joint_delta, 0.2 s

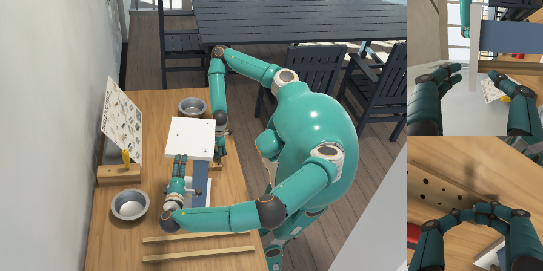R joints 94 64 -114 129 -111 55 150, 314 -208 44, 1 -1 -100, -48 88 -1, 0, tips 0 -9 129, 12 8 131, -12 5 130. L joints 98 63 -107 69 25 84 66, 508 135 368, -22 -98 0, 0 0 -100, 49, tips 0 33 145, 12 -33 147, -12 -32 147. Torso joints 478. Base. Camera 566 958 1283, -11 -72 -68, -99 12 4

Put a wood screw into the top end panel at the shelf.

R504504502504506503497500t500501499i500498499m500500500 L500500500500500500500499t500500500i500500500m500500500 B500500500
